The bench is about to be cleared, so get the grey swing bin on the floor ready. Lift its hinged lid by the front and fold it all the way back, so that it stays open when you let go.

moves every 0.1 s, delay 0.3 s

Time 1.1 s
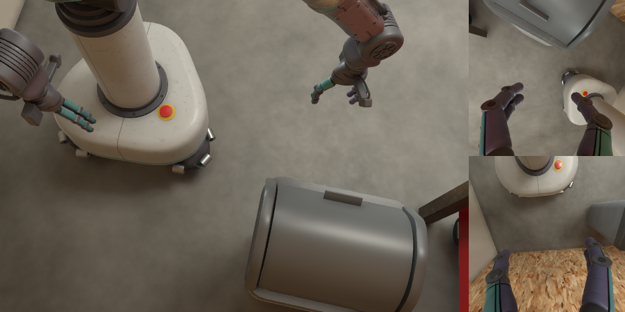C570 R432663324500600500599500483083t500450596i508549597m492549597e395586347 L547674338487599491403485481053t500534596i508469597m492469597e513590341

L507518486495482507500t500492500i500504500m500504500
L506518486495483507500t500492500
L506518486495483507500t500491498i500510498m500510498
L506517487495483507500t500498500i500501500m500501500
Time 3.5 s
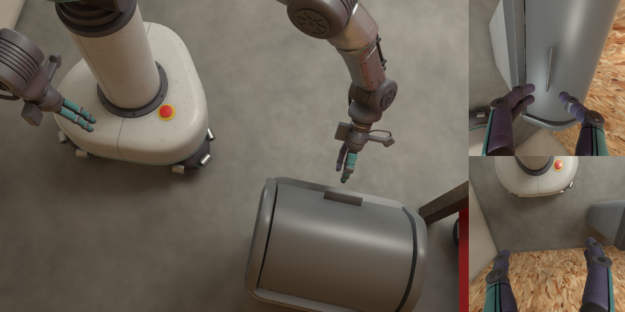C570 R432663324500600500599500483083t500450596i508549597m492549597e395586347 L555704314483575436485434427028t500520596i508481596m492481596e533626353

L498513486t500495500i500504500m500504500
L498509489i500504500m500504500
L499505494t500495500i500504500m500504500
Lt500495500i500504500m500504500
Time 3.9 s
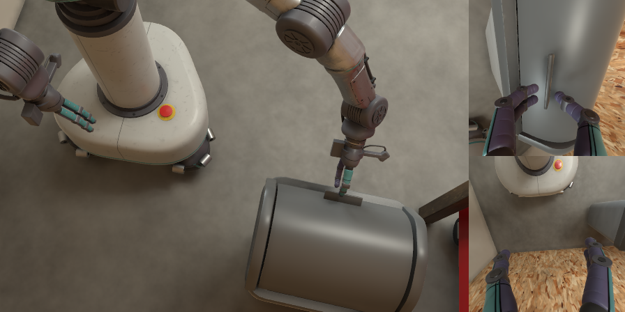C570 R432663324500600500599500483083t500450596i508549597m492549597e395586347 L555711308489575434484433427017t500514596i508486596m492486596e530633350

Lt500495500i500504500m500504500
Lt500495500i500504500m500504500
Lt500501500i500504500m500504500
Lt500501500i500505500m500505500
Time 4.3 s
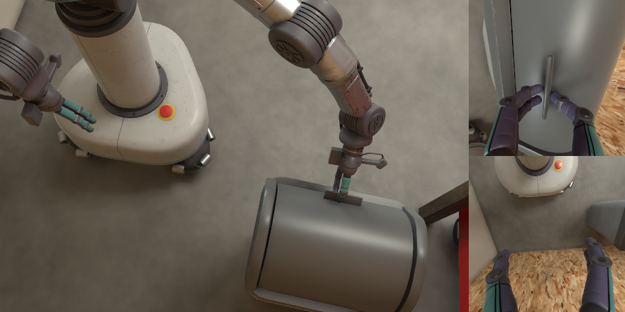C570 R432663324500600500599500483083t500450596i508549597m492549597e395586347 L555713306489575434484433427007t500508596i508490597m492490597e528637348

Li500501500m500505500
Lt500494498i500503499m500503499
Lt500488494i500507496m500507496
Lt500483491i500512494m500511493
Li500512493m500512493
Li500512494
Lm500512494
hold
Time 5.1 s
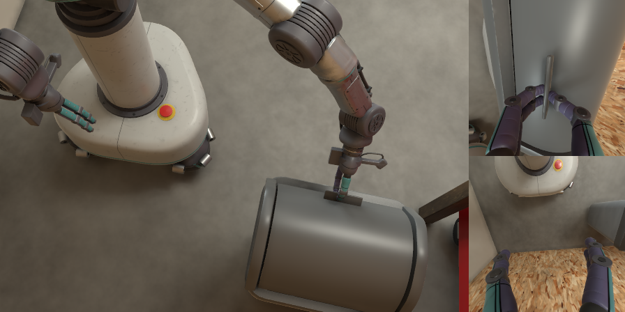C570 R432663324500600500599500483083t500450596i508549597m492549597e395586347 L555713306489575434484433427000t500506596i508494596m492494596e528637348

hold
L500495501504500499500
L500490502508500498500
L500486502510500498500
L500485502512500498500
L499484501513500497500
L499483500513500497500
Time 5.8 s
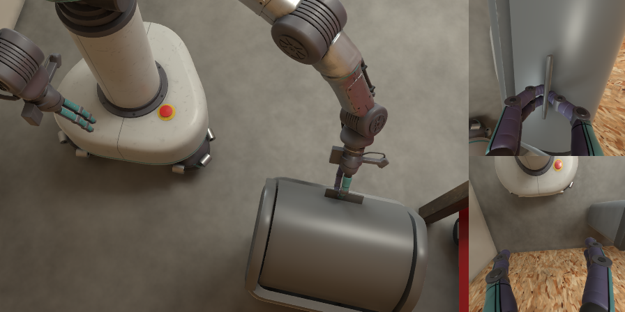C570 R432663324500600500599500484083t500450596i508549597m492549597e395586347 L555710306490579440483439422000t500505595i508494596m492494596e529633347

L500483498513500497500
L500483497513500497500
L499483496513500497500
L499484495513500497500
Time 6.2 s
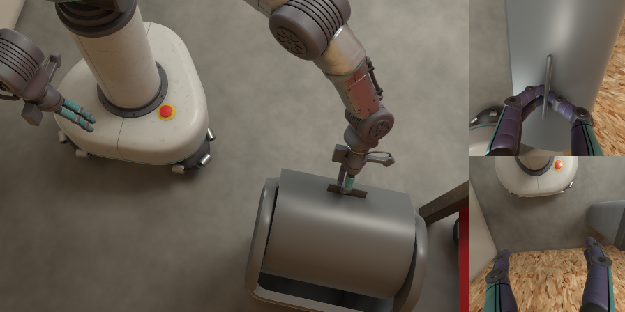C570 R432663324500600500599500483083t500450596i508549597m492549597e395586347 L555704307493590456481456412000t500505595i508494596m492494596e527623343

L498484494513500497500
L498485493513500497500
L498486492513500497500
L498486491513500498500
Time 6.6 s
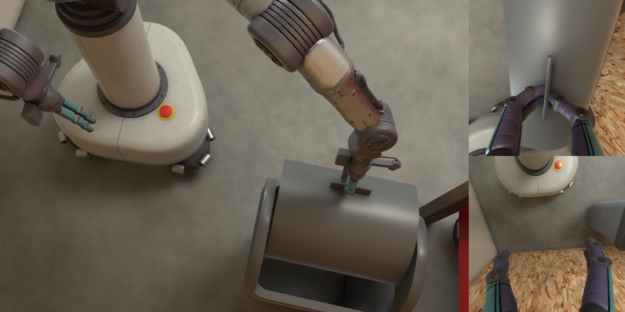C570 R432663324500600500599500483083t500450596i508549597m492549597e395586347 L555697306498597474479474406000t500505596i508494596m492494596e520618335

L498487490513500498500
L498489491512500498500
L497492492509500498500
L498495494506500499500
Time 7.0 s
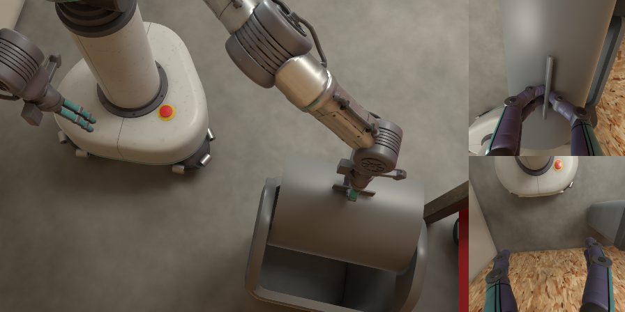C570 R432663324500600500599500483083t500450596i508549597m492549597e395586347 L554691303501600494479494402000t500506596i508494596m492494596e513619330

L498497497504500499500
L499499499
hold
hold
